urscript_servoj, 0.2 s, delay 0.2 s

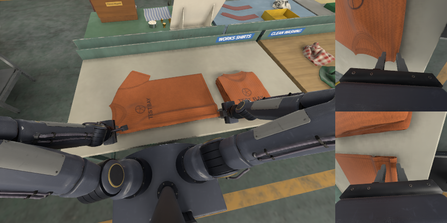R joints 85 9 40 138 -11 5 -131, 302 -380 45, 41 0 -91, -91 -1 -41, 28. L joints 5 12 -2 153 -127 19 24, 302 229 44, 40 0 -92, -92 0 -40, 28. Torso joints 477. Base. Camera 35 -12 672, 47 -8 -88, -18 -98 0
servoj([1.4782, 0.1491, 0.7005, 2.4109, -0.1851, 0.0812, -2.2811]) # right
rq_move(189) # right
servoj([0.0851, 0.2129, -0.0400, 2.6636, -2.2226, 0.3289, 0.4157]) # left
rq_move(190) # left
set_torso([0.477])
set_base([0.000, 0.000, 0.0000])

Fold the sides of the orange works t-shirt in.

servoj([1.6043, 0.0188, 0.8586, 2.3753, -0.0687, 0.2619, -2.3259]) # right
servoj([-0.0848, 0.0604, -0.1439, 2.6239, -1.3626, 0.3038, -0.4007]) # left
